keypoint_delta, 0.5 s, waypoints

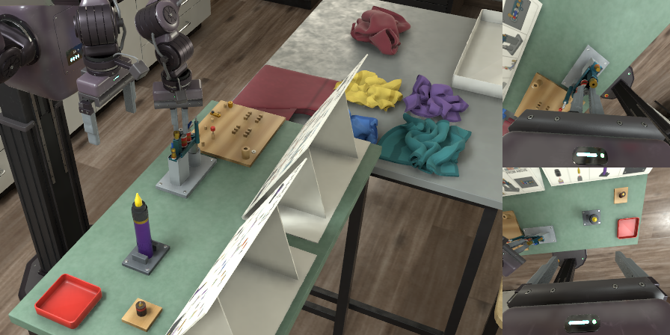R -269 720 1018, 0 100 0, -44 0 -90, 110. L -166 892 1238, 0 100 1, -99 0 -11, 10. Base. Camera 1047, 0 63 77, 100 0 0

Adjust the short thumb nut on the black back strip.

R500500500500500499500500499 L500500500485500499515500502 B500500500
